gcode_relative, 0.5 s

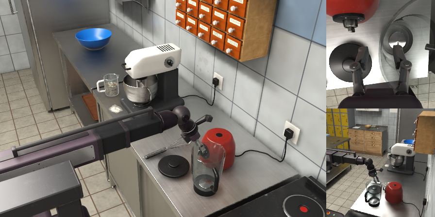R 40 -762 185, -10 -44 -89, -99 6 9, 37. Camera -845 -122 1074, 74 -39 -54, -47 -88 0

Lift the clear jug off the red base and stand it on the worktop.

G91 G1 X7.0 Y12.2 Z23.0 A-12.8 B-3.0 C3.1 S67.0
